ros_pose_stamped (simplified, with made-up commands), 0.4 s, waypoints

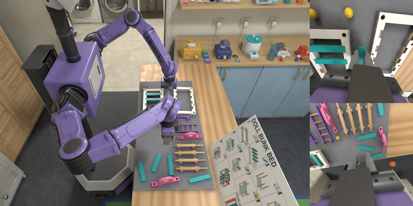R 481 -320 190, 0 0 -100, 0 -100 0, 27. L 519 96 56, 1 -1 -100, 99 -16 1, 19. Base. Camera 434 -801 926, 0 69 -72, 100 -1 -1
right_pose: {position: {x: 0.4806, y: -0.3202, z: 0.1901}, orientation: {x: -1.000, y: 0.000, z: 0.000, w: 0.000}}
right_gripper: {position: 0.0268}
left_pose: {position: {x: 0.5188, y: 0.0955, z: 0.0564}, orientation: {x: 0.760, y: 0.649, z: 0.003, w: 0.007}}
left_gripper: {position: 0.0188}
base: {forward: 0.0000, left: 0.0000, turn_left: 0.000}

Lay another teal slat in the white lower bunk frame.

right_pose: {position: {x: 0.4801, y: -0.3198, z: 0.1905}, orientation: {x: -1.000, y: 0.000, z: 0.000, w: -0.001}}
left_pose: {position: {x: 0.5080, y: 0.0839, z: 0.1358}, orientation: {x: 0.875, y: 0.482, z: 0.018, w: 0.030}}
left_gripper: {position: 0.0000}
